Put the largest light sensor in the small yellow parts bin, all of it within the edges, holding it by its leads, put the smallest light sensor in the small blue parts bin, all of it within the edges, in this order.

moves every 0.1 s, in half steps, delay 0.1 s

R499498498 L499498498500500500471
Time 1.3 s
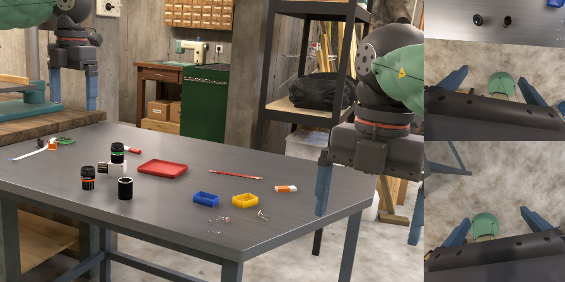C516 R557562375500600500582500443110e582522252 L428547476500600500582500443110e304513459

R499496498 L509500499500504500500
L527506501500510500500
L553514499500518500500
L579522501500526500500
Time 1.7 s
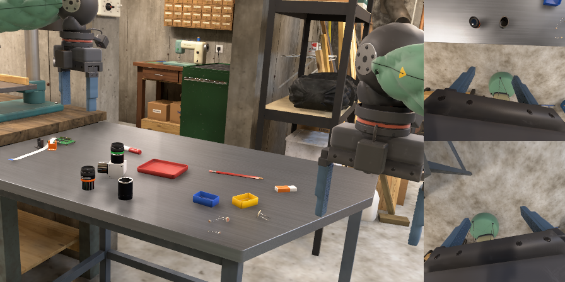C516 R557562375500600500582500443110e582522252 L432548476500600500579500439081e307513460

L596526504500532500500
L608530505502538499500e613510521
L613532501502540499500e619508517
L613530501502540499471e626514512
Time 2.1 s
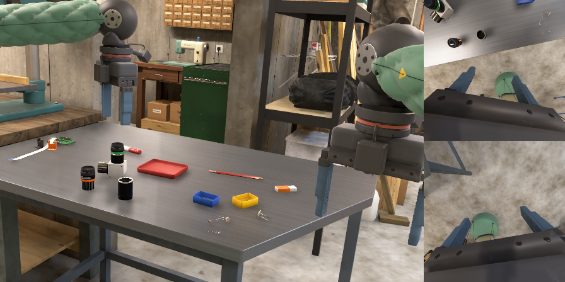C516 R557562375500600500582500443110e582522252 L454555478500600500561500421081e326514465

L614530503502540499500e629518507
L613530504500540497500e623520502
L616532505500540497500e629518496
L616534505502540499500
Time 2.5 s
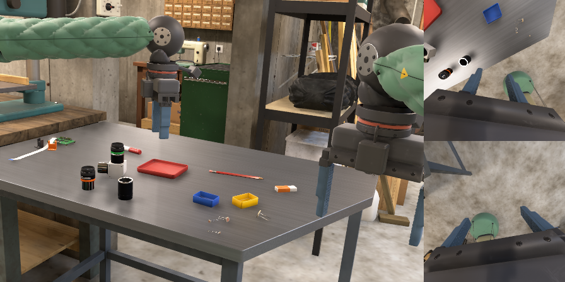C516 R557562375500600500582500443110e582522252 L483563479500600499530499405052e357517466

L613532504502538499500
L616530505500540497500
L616534505502542499500e634520468
L611534505502540499471e631518460
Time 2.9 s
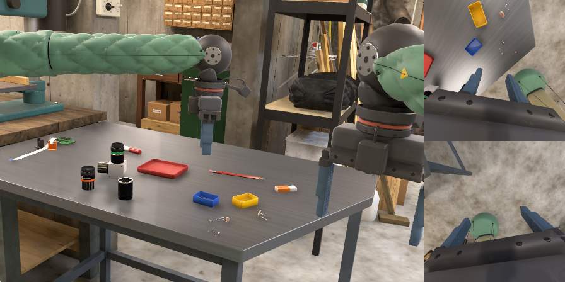C516 R557562375500600500582500443110e582522252 L506571480500600499504499400052e377520463

L610536504502538499500e635526452
L608546505502538499500e638530443
L604554506500536497500
L591566505500532497500
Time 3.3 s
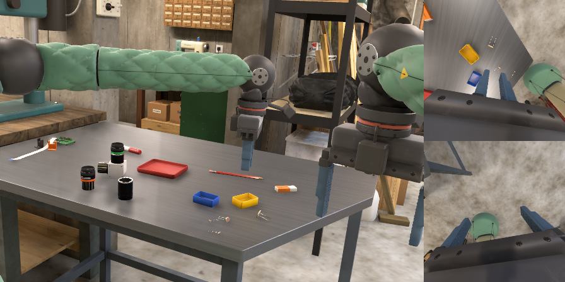C516 R557562375500600500582500443110e582522252 L530580481499600499476499403023e403524455

L566578503502524499500
L528584502
L501572502503502498500
L494550502e523530481
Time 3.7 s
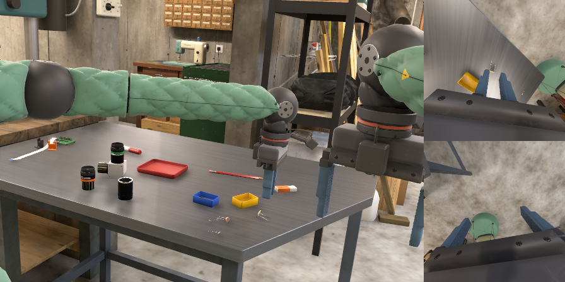C516 R557562375500600500582500443110e582522252 L542598482499600499463499407023e420533445

R494496499 L497526500
L499508498
hold
hold
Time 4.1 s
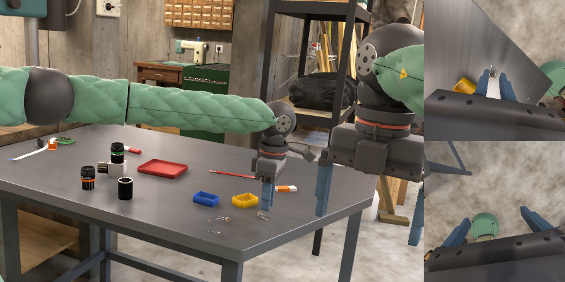C516 R557562375500600500582500443110e582522252 L543603482500600500462500407023e421536445

hold
R497496500
hold
R497496500
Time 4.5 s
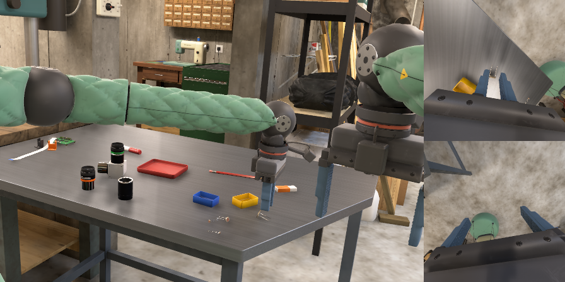C516 R557562375500600500582500443110e582522252 L542604482500600500462500407023e420536445

L493494497
L492494499
hold
hold
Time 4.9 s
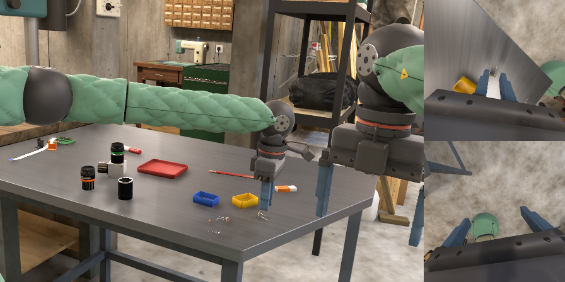C516 R557562375500600500582500443110e582522252 L542603482500600500462500407023e420536445

hold
L497506500500502500500
L498516501500504500500
L498522501
L497522500
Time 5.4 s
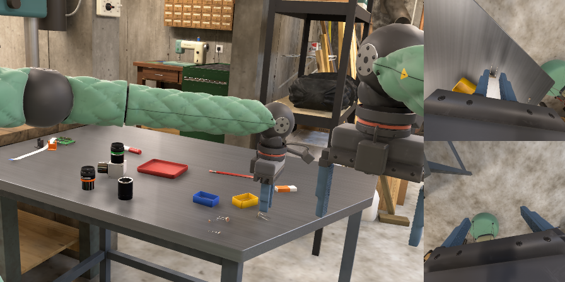C516 R557562375500600500582500443110e582522252 L542605482500600500461500408023e420537445

L497520500
L497514500
hold
L498498497
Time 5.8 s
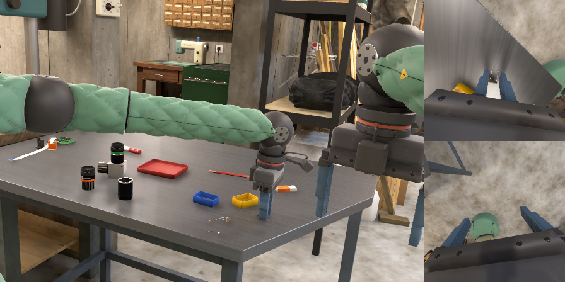C516 R557562375500600500582500443110e582522252 L542610483500600500461500408023e421540444

L498496497500500500494
L496498498
hold
L497498500
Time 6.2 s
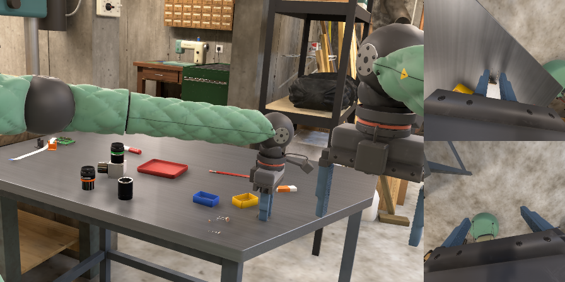C516 R557562375500600500582500443110e582522252 L542611482500600500461500408019e421540444

hold
hold
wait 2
L499496498499500498497
hold
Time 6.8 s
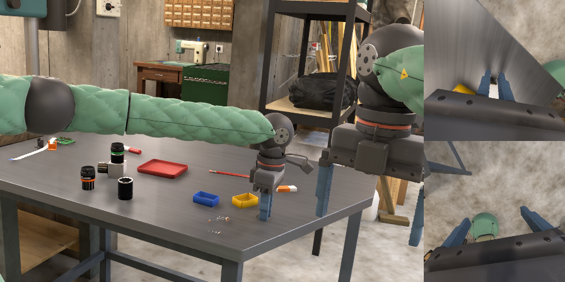C516 R557562375500600500582500443110e582522252 L542611483500600500461500408017e421540444

hold
hold
L496494498
L496480498
L497462502500502500500
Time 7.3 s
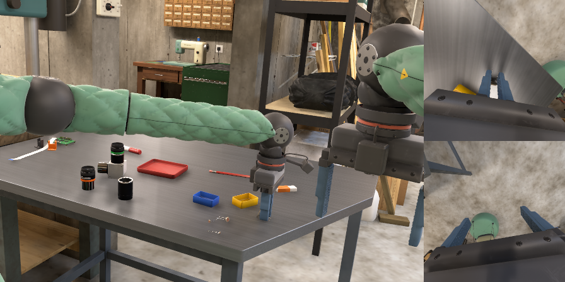C516 R557562375500600500582500443110e582522252 L542610482500600499461500408014e421540444

L489448515497512495500
L480446531495524489500
L468462552490538482500e487502509
R496496501 L465484561485548479500e492512503
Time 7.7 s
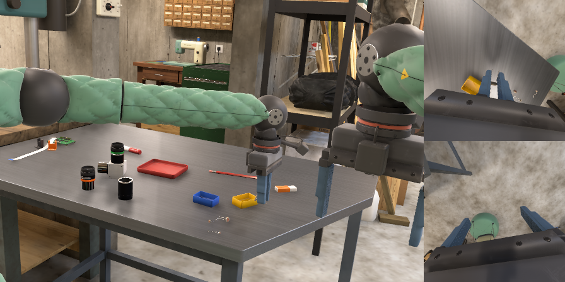C516 R557562375500600500582500443110e582522252 L540600487505600496449500414014e417537447

L461498564483548480500
L466500556483544483500
L475508534489530488500
L485514513494516495500
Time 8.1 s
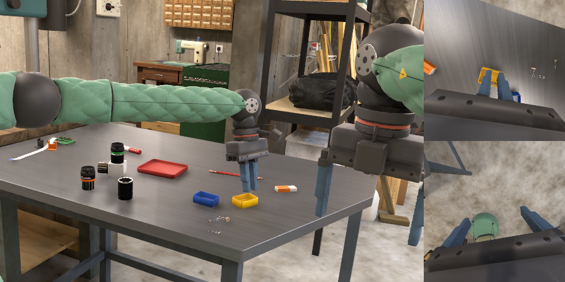C516 R557562375500600500582500443110e582522252 L533600500515597481423499436014e413539449

R498496497 L492510503499506498500
L496502501
hold
R496496501
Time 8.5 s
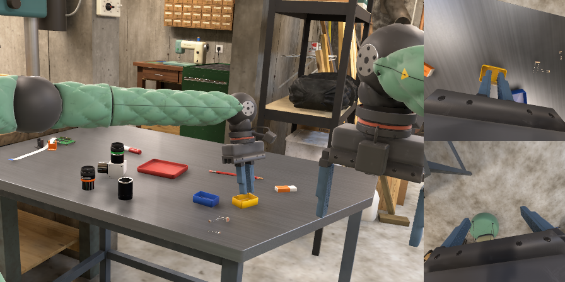C516 R557562375500600500582500443110e582522252 L532603501516597479420500439014e413541449

L496496498
hold
hold
L496496498
hold
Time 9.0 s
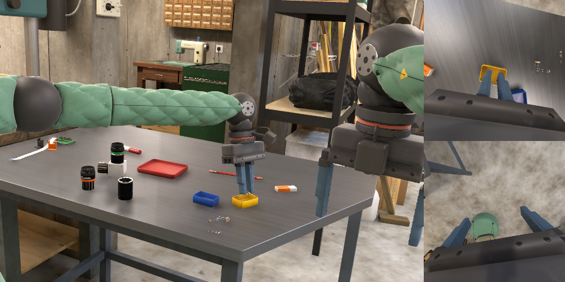C516 R557562375500600500582500443110e582522252 L532603501515597479421500439014e413541449

hold
L498500497
L499506496
L498508497
L497508500
L494506502
